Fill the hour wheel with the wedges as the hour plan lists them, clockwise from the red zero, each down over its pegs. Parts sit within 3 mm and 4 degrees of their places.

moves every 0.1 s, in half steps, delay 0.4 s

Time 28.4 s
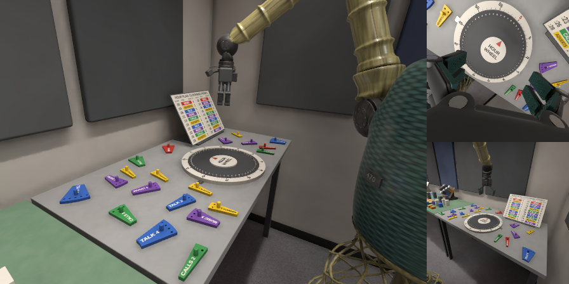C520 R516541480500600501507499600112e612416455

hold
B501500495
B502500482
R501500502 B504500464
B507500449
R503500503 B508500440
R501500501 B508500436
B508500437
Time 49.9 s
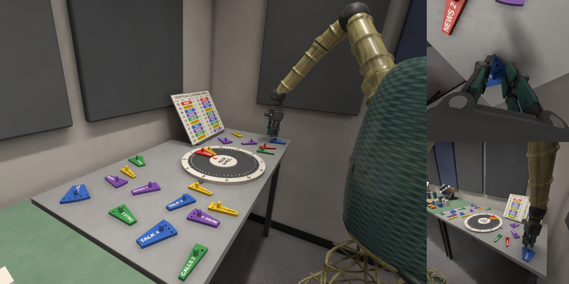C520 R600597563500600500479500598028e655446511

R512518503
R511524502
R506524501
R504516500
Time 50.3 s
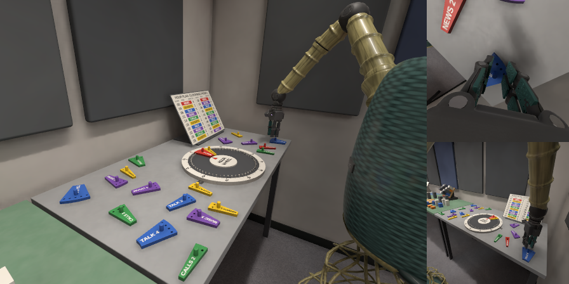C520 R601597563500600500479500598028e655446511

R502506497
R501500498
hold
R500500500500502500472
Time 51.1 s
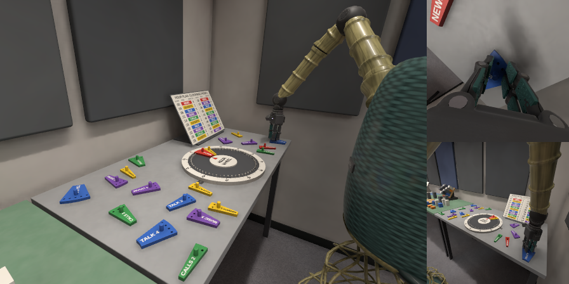C520 R603603564500600500479500598028e655449514

hold
hold
hold
R499496497
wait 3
R500488500
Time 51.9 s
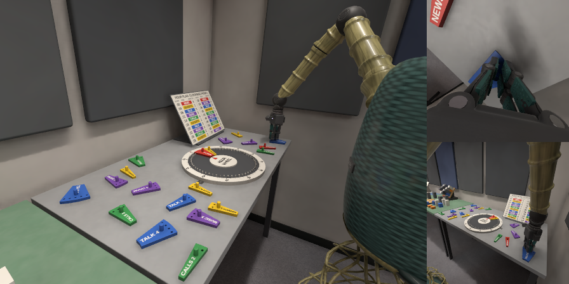C520 R603603563500600500480500598011e654449514

R500472500
R498446496e492464465
R491428492501502498500e470448448
R471438483501506498500e451452448
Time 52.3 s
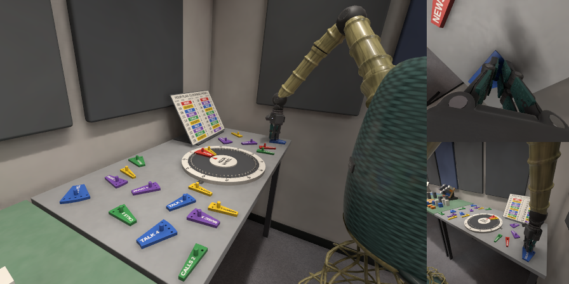C520 R603602563500600500480500598011e654449514

R451462469500512500500e443468462
R428484457500520500500e429480470
R409496449500524500500
R397500442500528500500
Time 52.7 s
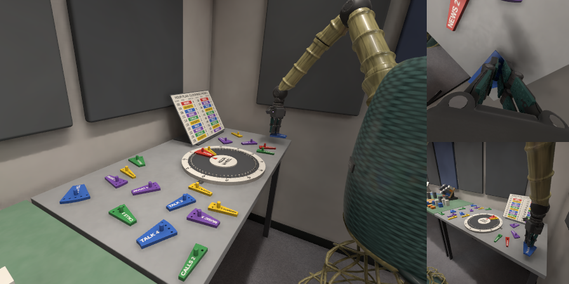C520 R602591563500600500481500598011e653441506

R396498436500528500500
R396498437499528502500
R395500438499528502500
R394500440499528502500
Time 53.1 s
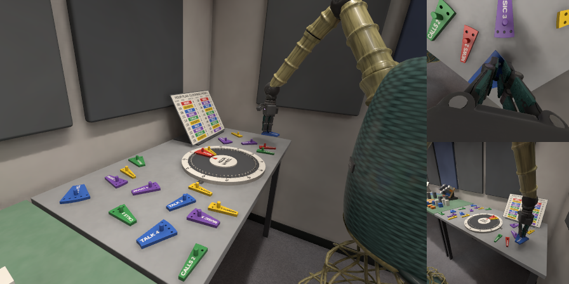C520 R585588553500600501497499600011e636436498

R393498437499530502500
R393496437500530500500
R395498438500528500500
R397500439499528502500
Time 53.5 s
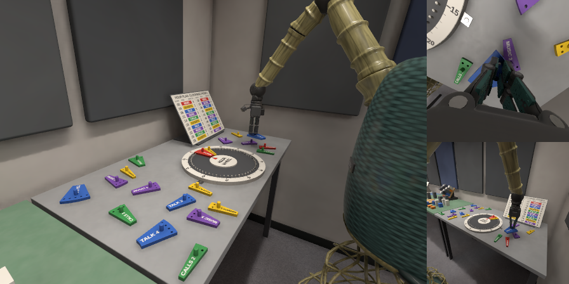C520 R562588539500600501518499598011e615435489

R396498441499528502500
R399498443499528502500
R402500445502526501500
R421504453502522501500
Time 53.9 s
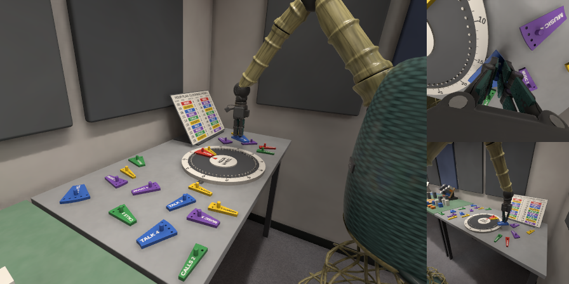C520 R538588525501600501539499592011e595436477

R441512466499516502500
R469524482499510502500
R489536496
R498530499
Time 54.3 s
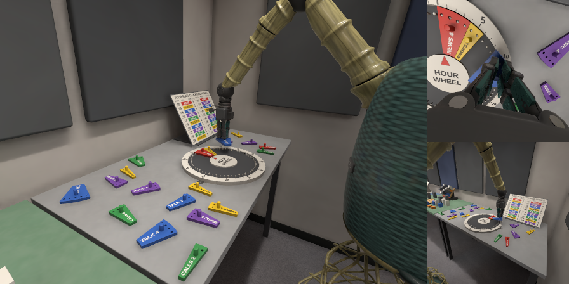C520 R517588513501600501557499582011e579440464

R499516497
R499504497
R502500501
hold
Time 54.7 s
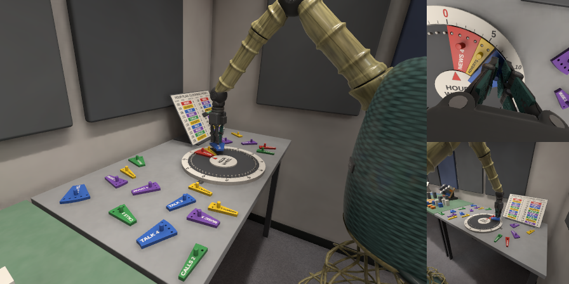C520 R510594510500600501562499578011e571445460

hold
hold
hold
R501500498500498500500
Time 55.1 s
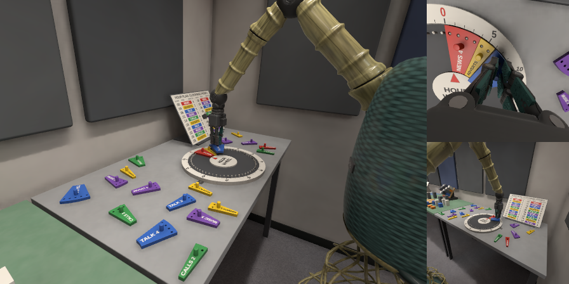C520 R510596509500600501562500578011e570446461

R502502497500496500500
R502504497500496500500
R501506498
R498510499500498500500
R497510498
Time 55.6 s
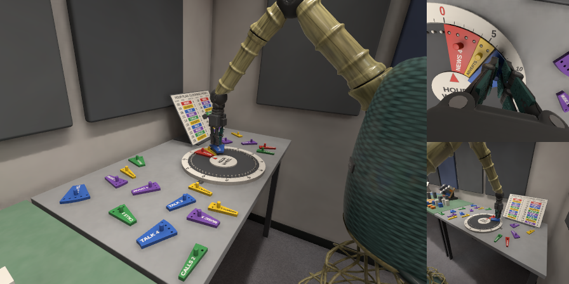C520 R511596509500600501561500579011e570446461

R498508499
R500508500
R500508500
R500506500
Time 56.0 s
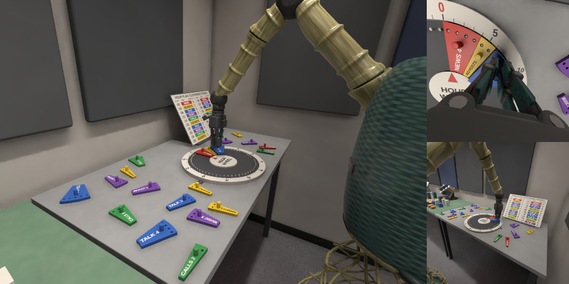C520 R511598509500600501560500580011e570447462

R500504500
hold
hold
R501500498
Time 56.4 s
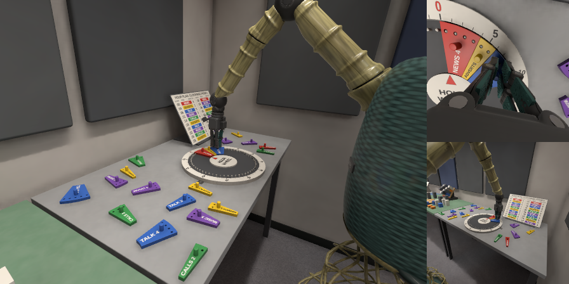C520 R510599509500600500560500580011e569448463

hold
R501500498500502500510
R500500500500502500508
hold
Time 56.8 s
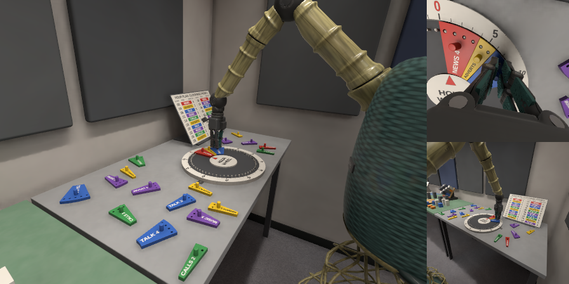C520 R510600509500600500560500580011e569448463

hold
R500494500
R499488497
R499474497
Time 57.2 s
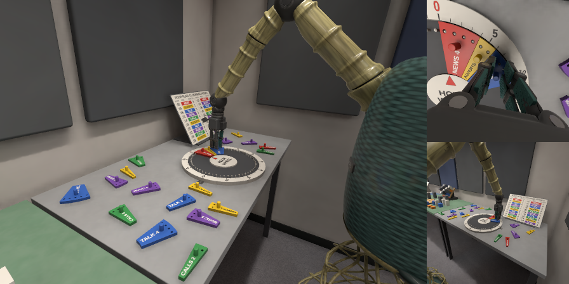C520 R510600509500600500560500580019e568448463

R498456496
R489452484500500500509
R476464465500502500500
R459482443500506500500
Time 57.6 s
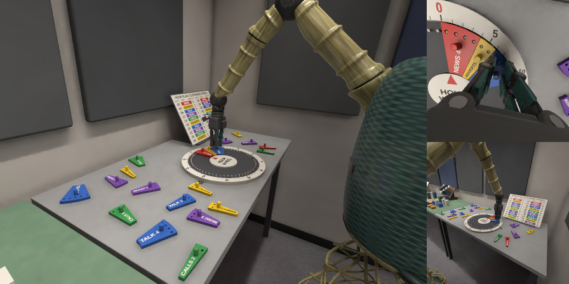C520 R510598509500600500560500580019e569448462

R443494423500510500500
R435500406500510500500
R431500401500510500500
R429498400500510500500
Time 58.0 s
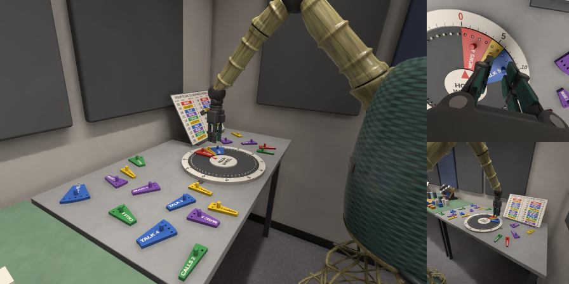C520 R508590505500600501561500579028e571443457

R430500401498512499500
R430500401497512501500
R430500401499510502500e478518455
R430500398500510500500e486514485
